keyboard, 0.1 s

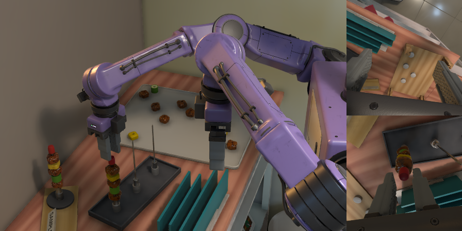R -184 879 1150, 0 100 0, 55 0 84, 27. L 72 687 903, 0 100 0, -11 0 -99, 94. Base. Camera 1089, -1 56 83, 100 3 0

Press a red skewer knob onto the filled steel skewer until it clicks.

-
